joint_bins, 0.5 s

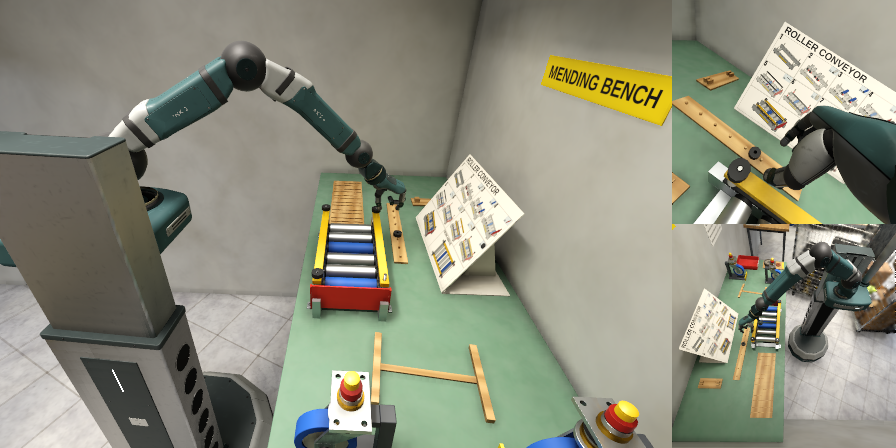R joints 66 52 82 6 22, 373 -625 144, 24 3 -97, 12 -99 0, 26, tips 15 18 125, 15 75 125, 6 44 75. Torso joints 750. Base. Camera -595 -532 654, 85 7 -52, 9 -100 2

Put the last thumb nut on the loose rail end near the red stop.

124 177 62 146 106 70 128 128 128 128 128 128 128 128 128 128 128 128 128
